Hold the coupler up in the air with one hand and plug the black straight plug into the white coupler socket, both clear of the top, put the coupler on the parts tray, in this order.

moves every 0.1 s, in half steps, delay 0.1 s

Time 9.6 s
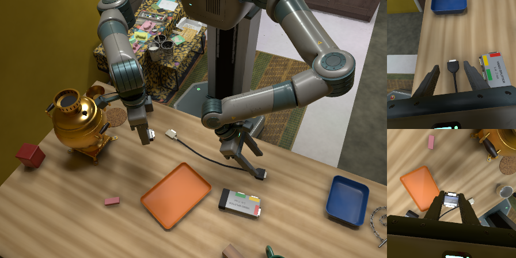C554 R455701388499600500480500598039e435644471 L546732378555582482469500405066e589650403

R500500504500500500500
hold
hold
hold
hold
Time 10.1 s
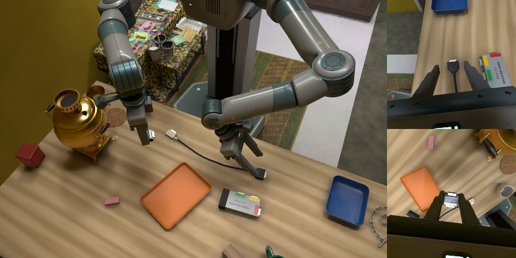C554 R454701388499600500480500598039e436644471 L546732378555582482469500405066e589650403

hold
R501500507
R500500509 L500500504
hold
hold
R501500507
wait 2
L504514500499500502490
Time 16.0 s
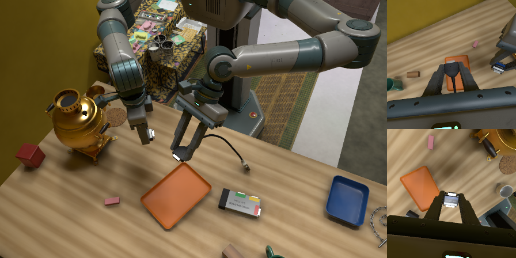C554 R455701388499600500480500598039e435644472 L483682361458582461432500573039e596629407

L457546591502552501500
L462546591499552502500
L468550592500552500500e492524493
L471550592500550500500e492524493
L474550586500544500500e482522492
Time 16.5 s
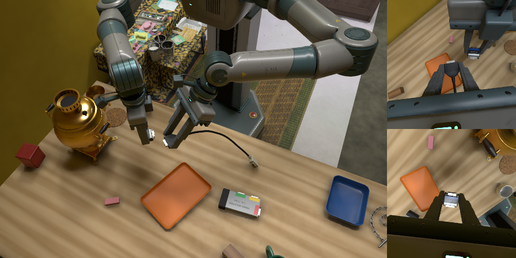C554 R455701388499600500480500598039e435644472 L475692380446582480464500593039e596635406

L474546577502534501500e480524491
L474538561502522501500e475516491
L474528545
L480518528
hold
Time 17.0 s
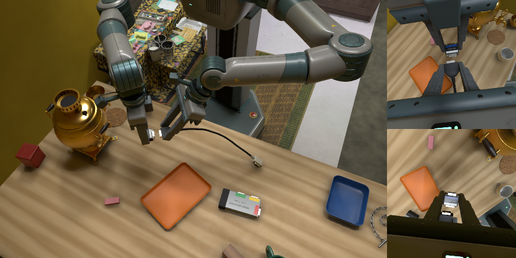C554 R455701388499600500480500598039e435644472 L470699391443582489479499598039e594638405

hold
hold
L500500504
hold
hold
hold
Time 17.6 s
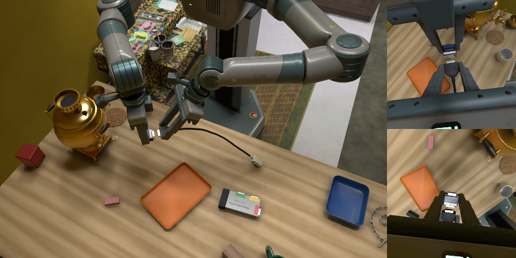C554 R455701388499600500480500598039e435644471 L469700392443582489480499598039e593638404

hold
L496500502498502499500
L490498501497504498500
L488498500
L486498501
L486500501498502499500
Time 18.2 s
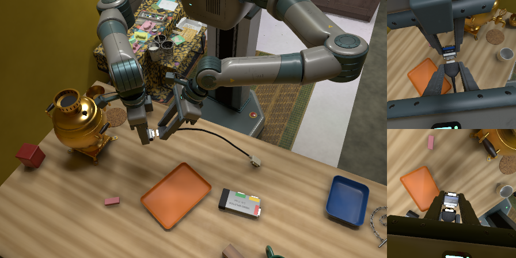C554 R454701388499600500480500598039e435644472 L467699391444582489481500598039e591638404

L484500500
L482500499
L478500499499500502500
L471500498499500506500
L470500497
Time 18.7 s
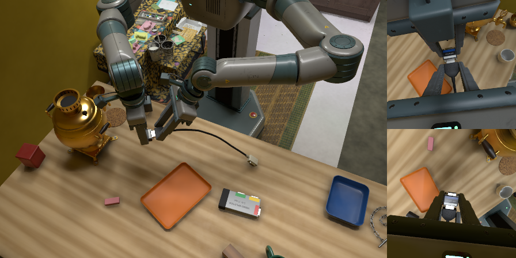C554 R453701388498600500480500598039e435644472 L464700391444582490482500598039e588637403

L467500497498500508500
L468498496498500508500
L470498497
hold
L488498500
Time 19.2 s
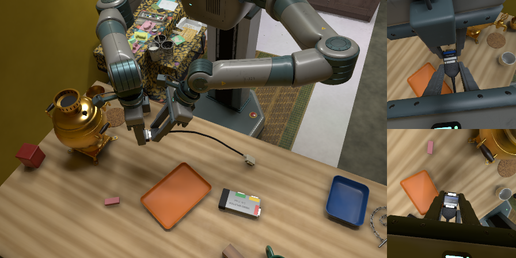C554 R452701388497600500481500598039e434644472 L462700390443581490482500598039e586638403

L500498504498500503500
L510498506499500502500
L518498508498500499500
L518498508499500497500
L518500508
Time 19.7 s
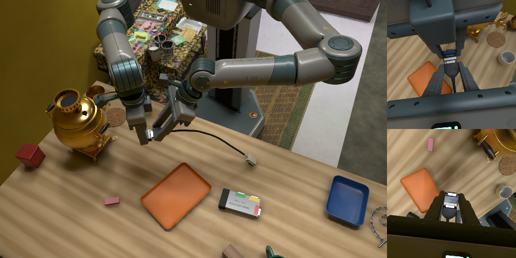C554 R454701388498600500480500598039e435644472 L464699390443582489481500598039e587638403

hold
hold
hold
hold
L500500504
R494502506499500502527 L498500503
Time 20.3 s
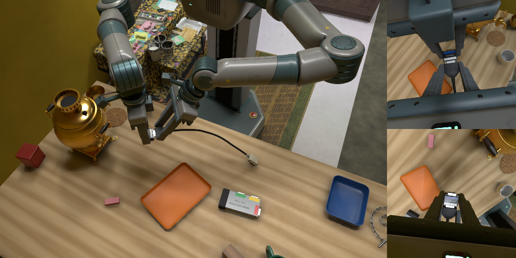C554 R455701389500600500480500598039e435644471 L465699391443582489481500598039e589638403

L496500502
hold
R500500504500500500500 L498500503
R501498505
R501488507
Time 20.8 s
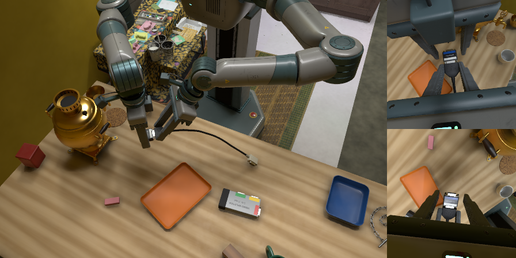C554 R455701388500600500480500598066e435644471 L465699391444582489482500598039e588638403

R500478509
R495458513
R490442522 L500500500
R478430538 L503500486500496500500
R466428556 L508502466500490500500
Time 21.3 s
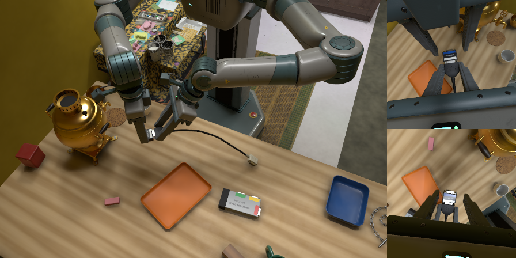C554 R453693391499600500480500598066e432640473 L465699390444582489481500598039e588638403

R453438574 L514506439500482500500e494500499
R446454587e394476552 L521512415500474500500
R445472588e399464555 L524528397498468499500
R451486582e411468555 L527546389498464499500
R461496568 L527574396498462499500
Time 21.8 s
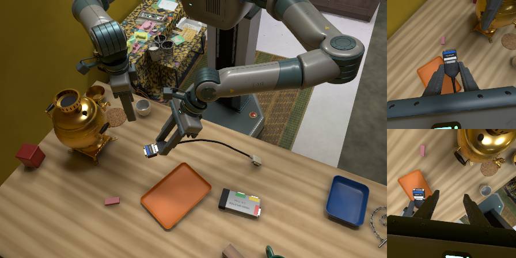C554 R444684403499600499480501598066e415635480 L468702376446582482468500595039e589638403

R471500550 L524596410498462499500
R484502532 L519614430498464499500
L515624449498464499500
L512622467498470499500
L507610483497476501500
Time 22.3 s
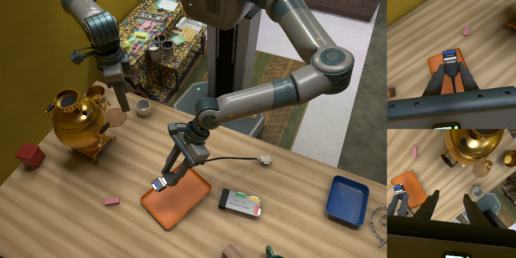C554 R440684411499600500480500598066e404632487 L473724359454583468444500583039e585649402

L504586493
L500564500
L501538503
hold
hold
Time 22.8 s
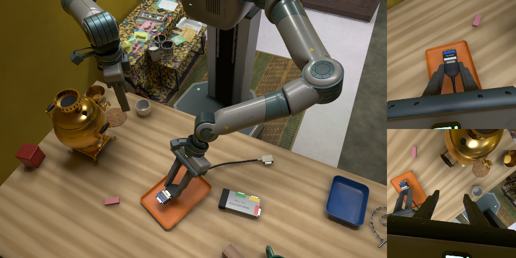C554 R440684411500600500480500598066e404632487 L473736358455582464439501579039e583655401

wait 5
R499500502
hold
hold
hold
hold
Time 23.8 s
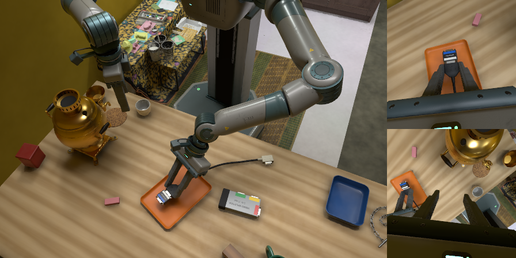C554 R440684411500600500480499598066e405632487 L473737358455582464439501579039e583656401

L501512503
L501526503e483506497
L501536503e479512497
L501536503e479514497
L500528504502500501500e485516498
L500522504
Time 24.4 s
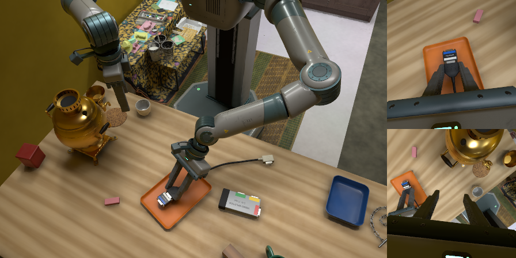C554 R440684411500600500480500598066e405632487 L473742358455582465439501579039e582658401

L500514504
hold
hold
hold
hold
L501502503500500500523
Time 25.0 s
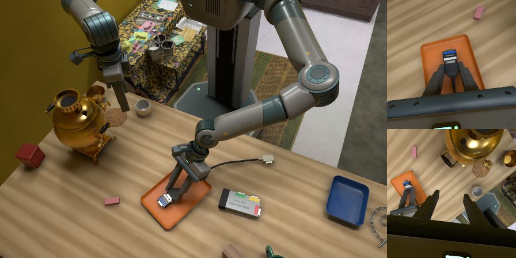C554 R440684411500600500480500598066e405633487 L473744358455582465439500579039e582659401

hold
hold
hold
hold
L503490506
L507476508
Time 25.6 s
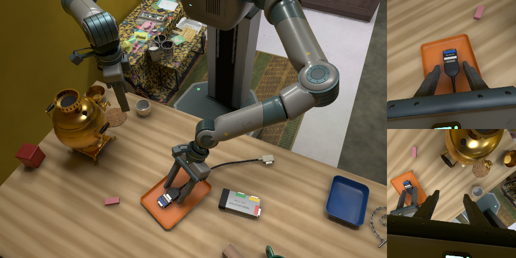C554 R440684411500600500480499598066e405633487 L473744358455582465439500579062e582659401

L513454514
L520434518
L525412521
L528398523
L527398525
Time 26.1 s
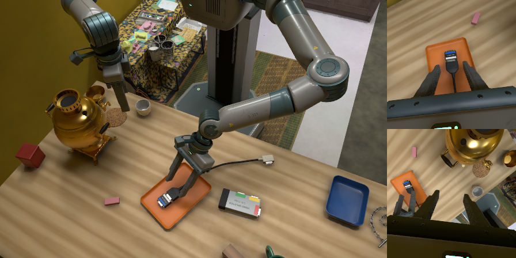C554 R440684411500600500480499598066e405633487 L477731361455582465439500579062e588652402

L525410521
L520430518
L513448514
L508468509
hold
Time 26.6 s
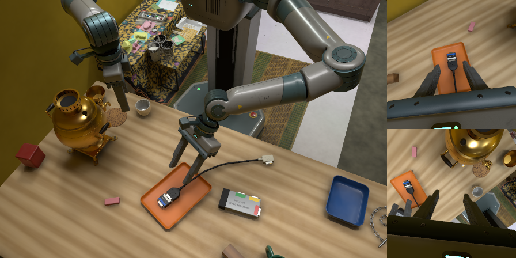C554 R440684411500600500480499598066e405633487 L481717363455582465439500579062e594646404

hold
hold
hold
hold
hold
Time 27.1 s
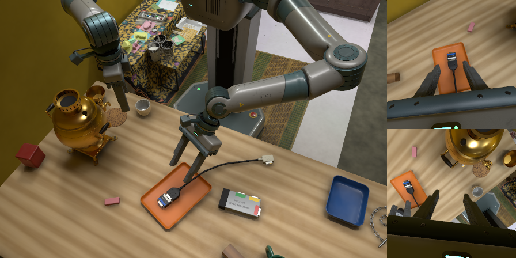C554 R440684411500600500480499598066e405633487 L481716364455582465439500579062e594646404

hold
hold
hold
hold
hold
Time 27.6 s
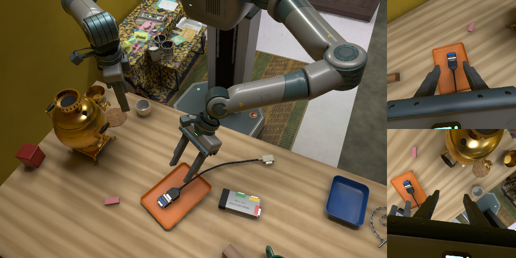C554 R440684411500600500480499598066e405633487 L481716364455582465439500579062e594646404

done
